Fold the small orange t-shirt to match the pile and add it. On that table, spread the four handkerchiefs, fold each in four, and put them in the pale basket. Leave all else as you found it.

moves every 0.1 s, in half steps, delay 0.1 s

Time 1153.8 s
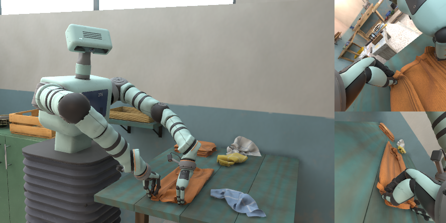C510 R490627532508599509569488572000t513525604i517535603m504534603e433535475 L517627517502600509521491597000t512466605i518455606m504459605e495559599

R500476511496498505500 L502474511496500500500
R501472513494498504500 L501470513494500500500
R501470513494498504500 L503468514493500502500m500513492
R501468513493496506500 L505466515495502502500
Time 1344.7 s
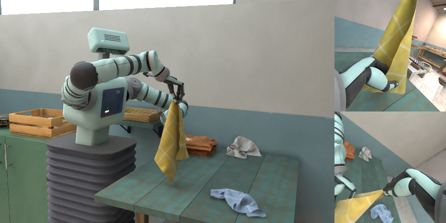C510 R512541566516598507592482536000t512535605i518539604m503538605e433514501 L500588575448549430420501560006t513471604i518453605m504453605e520566692

Lt500496500i500505500m500504500
Lt500496500i500505500m500504500
Lt500496500i500505499m500504500
Lt500494500i500506498m500505500
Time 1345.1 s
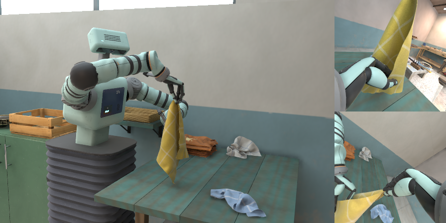C510 R512541566516598507592482536000t512535605i518539604m503538605e433514501 L500588575448549430420501560000t513468605i518457606m504457605e520566692

Li499503499m500504500
Lt502481492i498512495m500507496
Lt504466482i496522488m501513492
Lt506458473i495528483m502517489
